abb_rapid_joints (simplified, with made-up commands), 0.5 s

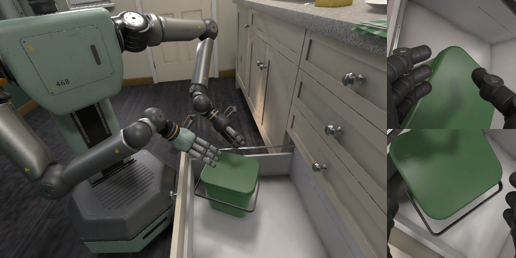R joints 22 -1 -55 104 -53 -70 116, 401 224 315, 34 52 -78, 94 -10 33, 120, tips 0 -70 145, 23 68 146, 0 68 147, -23 68 146. L joints 56 83 -126 125 44 -45 -147, 430 415 267, 77 16 -62, 60 -54 59, 44, tips 0 32 145, 23 -30 147, 0 -30 147, -23 -30 147. Torso joints 382. Camera 803 -139 810, -63 52 -57, 69 72 -10
T_ROB_R: MoveAbsJ [22.1,-1.5,-55.3,103.7,-52.6,-70.1,116.4], v10, fine, tool0;
T_ROB_R: g_MoveTo 120.5;
T_ROB_R: Set_thumb [0.0,-70.1,145.0];
T_ROB_R: Set_index [23.0,68.4,146.5];
T_ROB_R: Set_middle [0.0,68.0,146.8];
T_ROB_R: Set_ring [-23.0,68.2,146.5];
T_ROB_L: MoveAbsJ [56.2,82.6,-125.9,125.0,43.5,-45.0,-146.9], v10, fine, tool0;
T_ROB_L: g_MoveTo 44.1;
T_ROB_L: Set_thumb [0.0,31.9,145.0];
T_ROB_L: Set_index [23.0,-30.2,146.7];
T_ROB_L: Set_middle [0.0,-29.8,146.8];
T_ROB_L: Set_ring [-23.0,-29.8,146.8];
Set_torso [382.1];

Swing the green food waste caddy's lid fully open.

T_ROB_R: MoveAbsJ [29.5,-1.9,-67.2,89.6,-38.5,-61.0,108.5], v150, fine, tool0;
T_ROB_R: Set_thumb [0.0,-69.4,145.0];
T_ROB_R: Set_index [23.0,68.3,146.1];
T_ROB_R: Set_middle [0.0,68.1,146.8];
T_ROB_R: Set_ring [-23.0,68.0,146.1];
T_ROB_L: MoveAbsJ [56.3,82.8,-125.9,125.1,43.4,-45.0,-147.0], v10, fine, tool0;
T_ROB_L: g_MoveTo 43.7;
T_ROB_L: Set_thumb [0.0,31.5,144.9];
T_ROB_L: Set_index [23.0,-29.5,146.9];
T_ROB_L: Set_middle [0.0,-30.1,146.9];
T_ROB_L: Set_ring [-23.0,-30.1,146.9];
